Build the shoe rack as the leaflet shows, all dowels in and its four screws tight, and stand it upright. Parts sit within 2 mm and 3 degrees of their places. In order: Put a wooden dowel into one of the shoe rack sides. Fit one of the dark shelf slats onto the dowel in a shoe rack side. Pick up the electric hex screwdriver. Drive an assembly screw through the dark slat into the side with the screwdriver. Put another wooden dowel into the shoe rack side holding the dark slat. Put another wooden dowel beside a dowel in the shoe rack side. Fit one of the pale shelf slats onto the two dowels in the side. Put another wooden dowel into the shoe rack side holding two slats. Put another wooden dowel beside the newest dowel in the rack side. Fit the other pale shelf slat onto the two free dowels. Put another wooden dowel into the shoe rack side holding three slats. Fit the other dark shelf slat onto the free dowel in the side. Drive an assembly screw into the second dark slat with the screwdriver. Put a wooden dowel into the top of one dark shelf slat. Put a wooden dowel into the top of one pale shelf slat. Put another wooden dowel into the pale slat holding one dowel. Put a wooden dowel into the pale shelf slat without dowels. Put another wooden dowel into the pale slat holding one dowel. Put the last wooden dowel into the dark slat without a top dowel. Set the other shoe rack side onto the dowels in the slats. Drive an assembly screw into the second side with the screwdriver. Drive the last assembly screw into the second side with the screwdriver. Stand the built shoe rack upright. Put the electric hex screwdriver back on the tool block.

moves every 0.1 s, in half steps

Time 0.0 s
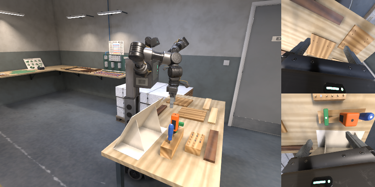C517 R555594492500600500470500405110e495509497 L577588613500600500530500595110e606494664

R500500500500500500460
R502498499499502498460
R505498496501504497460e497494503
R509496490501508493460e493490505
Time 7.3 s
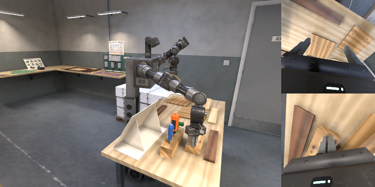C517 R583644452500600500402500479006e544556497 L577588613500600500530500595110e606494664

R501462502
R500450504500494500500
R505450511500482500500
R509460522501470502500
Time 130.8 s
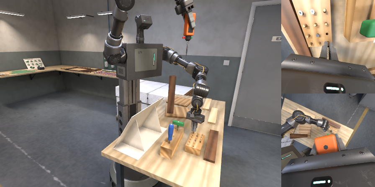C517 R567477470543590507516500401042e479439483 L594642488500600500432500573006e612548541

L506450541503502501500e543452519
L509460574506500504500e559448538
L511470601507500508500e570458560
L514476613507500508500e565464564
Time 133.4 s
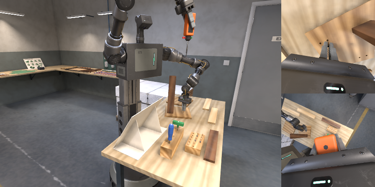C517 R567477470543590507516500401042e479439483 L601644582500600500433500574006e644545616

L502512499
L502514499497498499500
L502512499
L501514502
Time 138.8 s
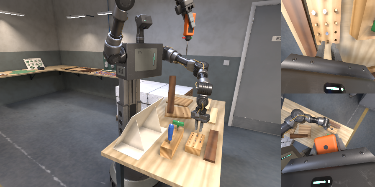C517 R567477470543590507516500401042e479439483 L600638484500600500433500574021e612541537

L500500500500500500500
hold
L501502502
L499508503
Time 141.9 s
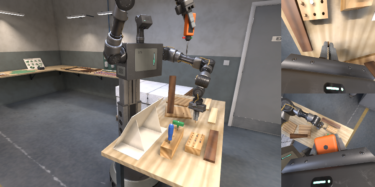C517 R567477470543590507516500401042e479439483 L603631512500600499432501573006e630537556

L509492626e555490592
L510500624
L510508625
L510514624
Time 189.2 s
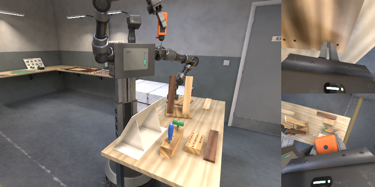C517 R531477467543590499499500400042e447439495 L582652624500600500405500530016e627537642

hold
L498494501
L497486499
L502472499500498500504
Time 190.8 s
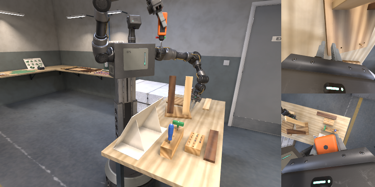C517 R532477467543590499499500400042e447439495 L624645604469595500415472544021e631530636

L561494395490530496500
L550490391491532493500
L542488386492532490500e513514415
L532486383491532489500e513510410
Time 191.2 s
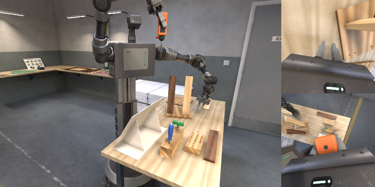C517 R532477467543590499499500400042e447439495 L637643580472596499426479564021e634535621

L524486380490532487500
L514486382491532484500
L507484380491532482500
L500482379492532481500
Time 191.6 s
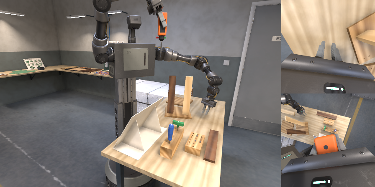C517 R532477467543590499499500400042e447439495 L640641556481598498441490580021e635536604

L491482378493530483500
L484482377493530483500
L477484382493528483500
L470484385493528483500
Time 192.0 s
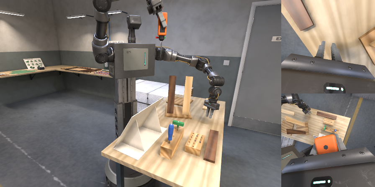C517 R532477467543590499499500400042e447439495 L638638535490599497457499590021e633536586

L462484386496526484500
L454486389497522486500
L447486392497520486500
L439490398497518488500
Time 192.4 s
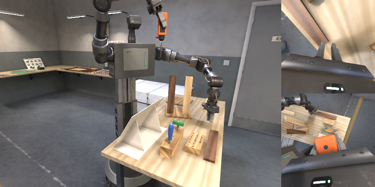C517 R532477467543590499499500400042e447439495 L629634509501600494474506596021e626536567

L431492401500516489500
L423496406501512491500
L416500411502510495500
L409506421
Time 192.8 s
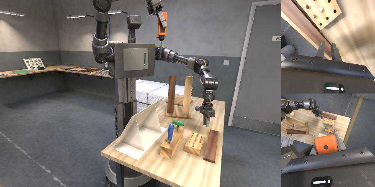C517 R532477467543590499499500400042e447439495 L614634490506600494484507598021e615537548

L404510429503500501500
L406514445506496504500
L415516455507494506500
L431514468505494507500
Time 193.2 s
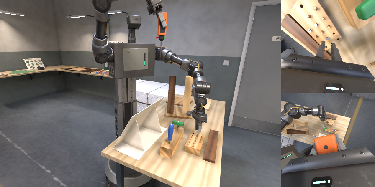C517 R531477467543590499499500400042e447439495 L598636479504600497483503598021e599540534

L446512479503494507500
L463510489502494506500e470500480
L478506494e481496486
L490502496e490494491
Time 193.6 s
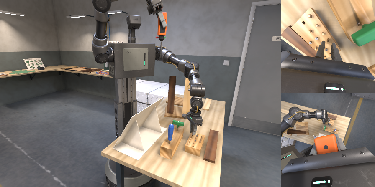C517 R531477467543590499499500400042e447439495 L588638475500600500479500598021e592541529

hold
hold
hold
L498506501
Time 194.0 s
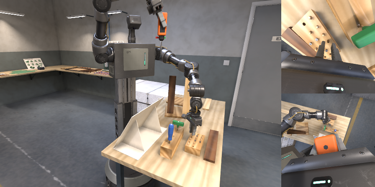C517 R531477467543590499499500400042e447439495 L587639475500600500479500598021e591541529

L496512502
L496518502
L498520501
L498520501
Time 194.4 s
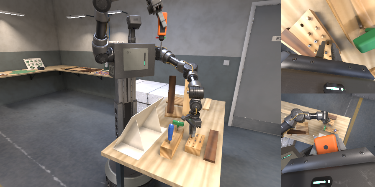C517 R531477467543590499499500400042e447439495 L587642475500600500479500598021e590543528

L498516501
L500512500
L501510502
hold
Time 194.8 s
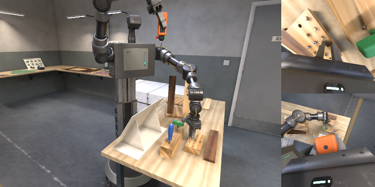C517 R532477467543590499499500400042e447439495 L586645475500600500479500598021e588545528

L500502500
L500500500500500500479
hold
hold
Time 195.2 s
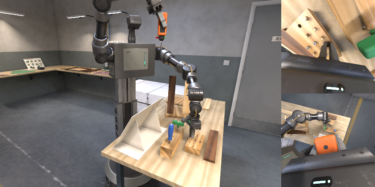C517 R531477467543590499499500400042e447439495 L586645475500600500479500598010e588545528

hold
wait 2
L500490500
L501480502
L502462506
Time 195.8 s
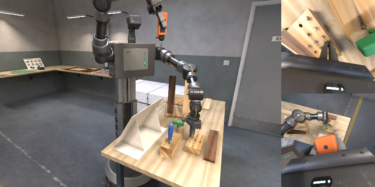C517 R531477467543590499499500400042e447439495 L587643475500600500479500598006e589544528

L508454514
L527464539502498499500
L545486568504496498500
L560502588504496500500
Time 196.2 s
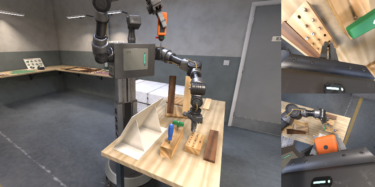C517 R531477467543590499499500400042e447439495 L591637481501600501477500597006e600539534

L566506598504496500500
L568506604504496498500
L565506605506496498500
L563506606506496498500
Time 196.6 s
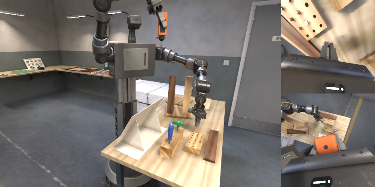C517 R532477467543590499499500400042e447439495 L603638499502600503475498597006e616538550

L564506608506496498500
L564504608504496498500
L563504606504496500500
L560506609506494500500
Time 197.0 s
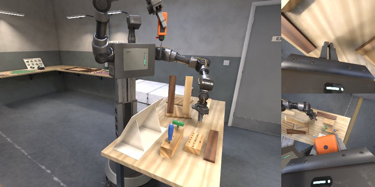C517 R531477467543590499499500400042e447439495 L617639523503600506472495596006e627537568

L558506610506494498500
L554506612504494498500
L553504612504496498500
L550504616504494498500
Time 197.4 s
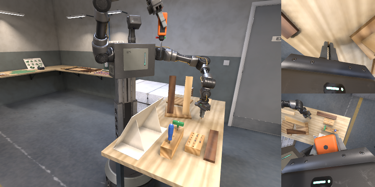C517 R532477467543590499499500400042e447439495 L628640542503600509469492595006e633535587

L547504615504494498500
L545504615504494500500
L541502617504494500500
L536502619504492500500
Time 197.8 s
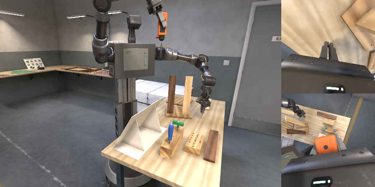C517 R532477467543590499499500400042e447439495 L638641568503599512465489593006e635533605

L530502622502490499500
L523500620502490499500
L517500625502490499500
L505498623501490502500
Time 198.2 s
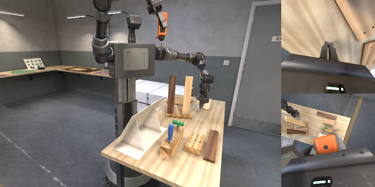C517 R532477467543590499499500400042e447439495 L643642592503599514458488590006e634529624

L495496625501488502500
L481494618498486501500
L470492616498482501500
L450490611496480502500
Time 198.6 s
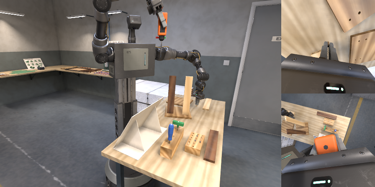C517 R532477467543590499499500400042e447439495 L641641616501599514450488586006e629524643

L436488602496480502500
Re500500500 L417486588496478502500e456464578
L405484574494474502500
L391486551492472501500
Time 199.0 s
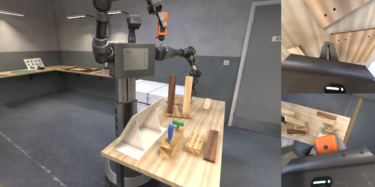C517 R532477467543590499499500400042e447440495 L626638634498599511437490577006e621516659

L383486537494470500500e469466541
L379488517494468500500e485476517
L379492500493468499500e505484491
L380502482493466499500e525508466
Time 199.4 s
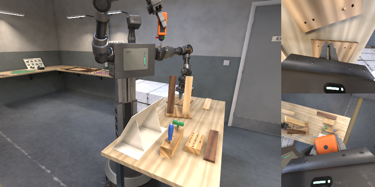C517 R531477467543590499499500400042e447440495 L602636639497600506422494562006e617511663

L383510468492466497500e538536445
L398518457494466496500e545566436
L414524453495466498500
L437528457497472497500
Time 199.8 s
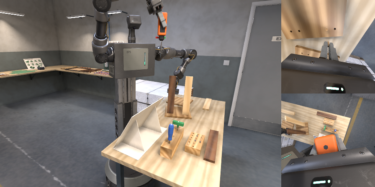C517 R532477467543590499499500400042e447439495 L581639631498600501409498542006e625523651

L457526464497478497500e509572464
L472522473498484496500
L480516482499490498500
hold
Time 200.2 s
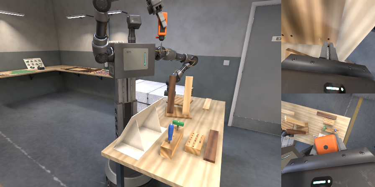C517 R532477467543590499499500400042e447439495 L574644625500600500405500531006e626535645

L497502497
hold
hold
L501506502500498500500
L501512502
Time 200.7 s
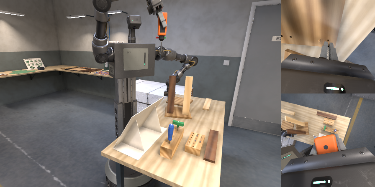C517 R532477467543590499499500400042e447439495 L574645625500600500405500530006e626536645

L500514500
L500512500
L500514500
L500516500
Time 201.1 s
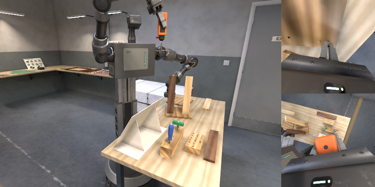C517 R532477467543590499499500400042e447439495 L574647625500600500405500530006e626538644

L500514500
L498510501
L500508500
hold
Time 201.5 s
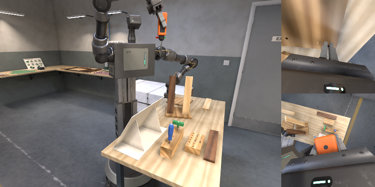C517 R531477467543590499499500400042e447439495 L574649625500600500405500530006e626540643

L500506500
hold
hold
L501510502
L501514502
